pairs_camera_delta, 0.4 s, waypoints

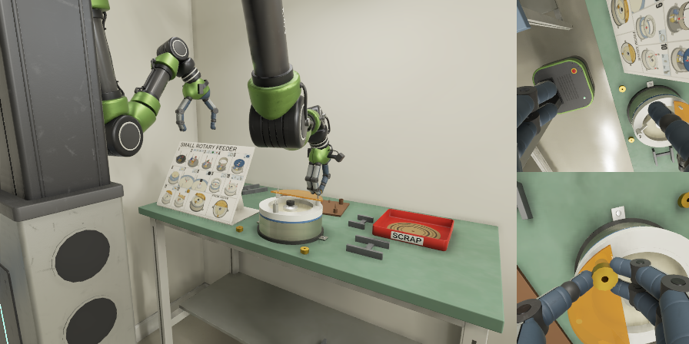R 196 57 1009, -3 99 16, -68 10 -73, 13, tips 0 -16 144, 12 15 146, -12 13 146. L -200 -154 1024, 1 98 20, 84 -11 52, 88, tips 0 53 145, 12 -52 147, -12 -52 147. Base. Camera 409, -1 -98 -20

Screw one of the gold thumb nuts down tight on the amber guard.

R: position x=+0 y=+5 z=+1 rotation rx=+0.0 ry=-1.0 rz=-0.2 grip=-13 thumb thumb_x=+0 thumb_y=+14 thumb_z=-6 index index_x=+0 index_y=-13 index_z=-5 middle middle_x=+0 middle_y=-12 middle_z=-5 | L: position x=+0 y=+0 z=+0 grip=+1 thumb thumb_x=+0 thumb_y=+0 thumb_z=+0 index index_x=+0 index_y=-1 index_z=+0 middle middle_x=+0 middle_y=-1 middle_z=+0 | base forward=+0 left=+0 turn_left=+0.0
